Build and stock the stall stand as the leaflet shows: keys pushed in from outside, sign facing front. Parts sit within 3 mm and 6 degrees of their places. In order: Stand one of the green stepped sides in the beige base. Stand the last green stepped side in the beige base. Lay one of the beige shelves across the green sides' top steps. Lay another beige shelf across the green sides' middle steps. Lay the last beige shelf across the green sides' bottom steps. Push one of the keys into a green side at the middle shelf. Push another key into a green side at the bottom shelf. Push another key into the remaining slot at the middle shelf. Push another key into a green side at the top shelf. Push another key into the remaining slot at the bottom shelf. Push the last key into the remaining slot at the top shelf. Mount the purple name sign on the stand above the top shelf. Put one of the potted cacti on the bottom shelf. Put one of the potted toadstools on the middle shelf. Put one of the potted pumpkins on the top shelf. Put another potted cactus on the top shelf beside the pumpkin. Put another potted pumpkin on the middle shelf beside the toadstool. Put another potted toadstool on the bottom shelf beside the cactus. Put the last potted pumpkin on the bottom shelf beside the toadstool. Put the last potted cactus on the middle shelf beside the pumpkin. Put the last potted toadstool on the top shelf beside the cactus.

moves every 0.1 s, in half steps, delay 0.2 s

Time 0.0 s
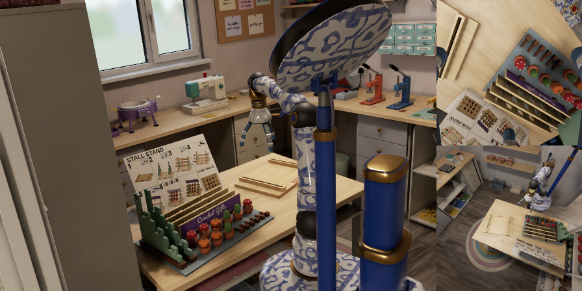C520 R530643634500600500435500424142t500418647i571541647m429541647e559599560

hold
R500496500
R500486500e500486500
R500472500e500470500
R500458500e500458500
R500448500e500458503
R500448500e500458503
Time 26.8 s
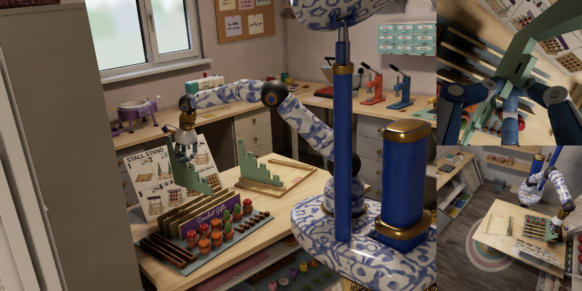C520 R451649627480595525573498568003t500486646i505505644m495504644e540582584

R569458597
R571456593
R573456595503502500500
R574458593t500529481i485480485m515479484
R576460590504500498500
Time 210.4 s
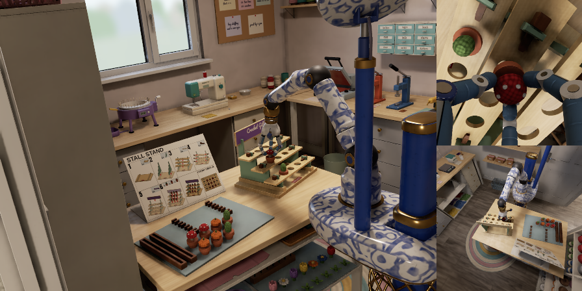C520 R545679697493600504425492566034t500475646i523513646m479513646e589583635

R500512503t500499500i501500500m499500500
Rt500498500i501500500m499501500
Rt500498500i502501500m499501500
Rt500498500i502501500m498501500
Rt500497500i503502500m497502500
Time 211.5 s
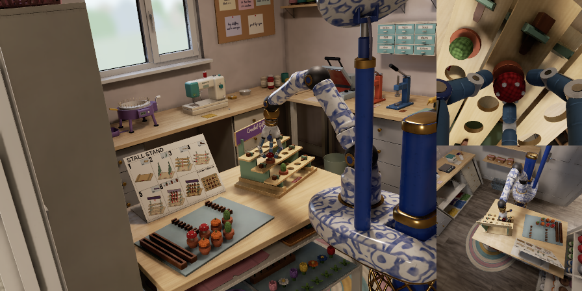C520 R545680697493600504425492566045t500470646i527515647m474515646e588583635

R426486417498502496500t500499500
R425502408498502496500
R427514405497502495500
R430518402
R430520402497502497500
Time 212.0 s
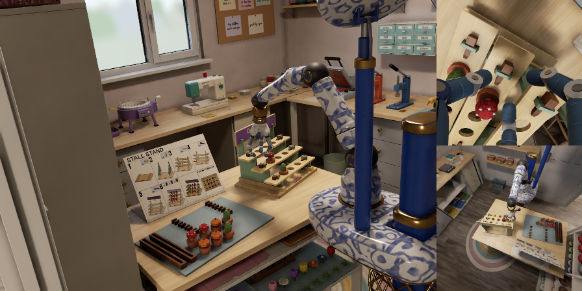C520 R530672679495600505426493567046t500469646i527515647m473515647e584578624

R433518402497502497500
R434518400497502497500
R435518399
R435516399498502499500
R435516399
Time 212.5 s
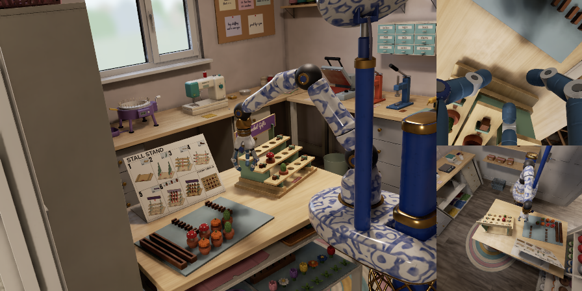C520 R511676652498600503427497568046t500469646i527515647m473515647e575577615

R438518398498502499500
R441520395
R442520397500502500500
R443520395
R445520394500502503500
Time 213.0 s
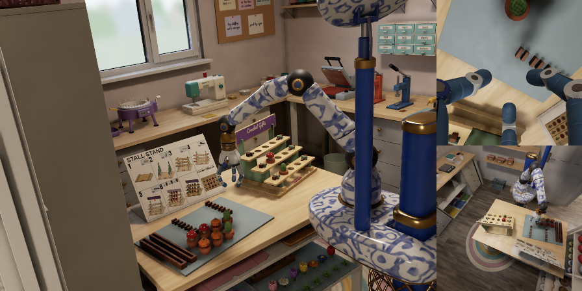C520 R494681624500600503428498569046t500469646i527515647m473515647e565580605

R446520395
R449520394500502503500
R447520393500502503500
R449520392501504506500
R453522393501504506500
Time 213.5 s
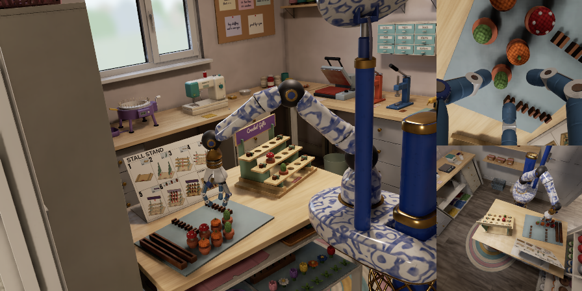C520 R480685595499600504429497571046t500469646i527515647m473515647e555586594

R456526395502502507500
R460532406502502507500
R475544439
R490552477
R497538500
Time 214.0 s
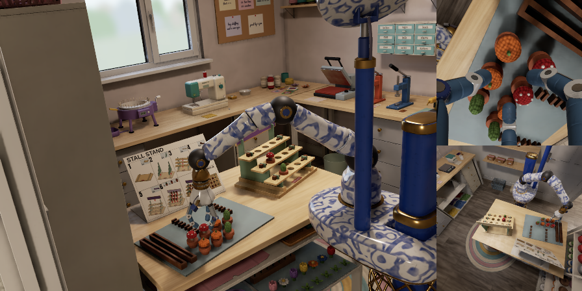C520 R467691566496600506432493573046t500469646i527515647m473515647e545596579

hold
R502504504499500502500
hold
R502504504
R503520503
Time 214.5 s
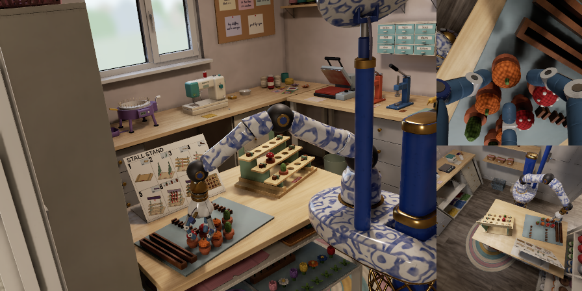C520 R465698563495600506432492573046t500469646i527515647m473515647e542601577

R504538501t500502500i497498500m502499500
R504542501499500502500t500504500i495497500m504498500
R503534503
R503522503t500504500i495497500m504498500
R502512504t500504500i498499500m504498500
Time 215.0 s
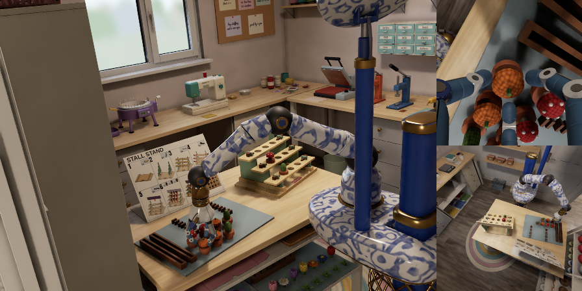C520 R465704562494600506432492573042t500470646i525514647m475515647e541603576

Rt500500501i498499499m501499499
Rt500503499i493496497m506496498
Rt500508497i487493495m511493495
Rt500511495i485492493m514492494
R502498504t500510496i486492494
R504472508
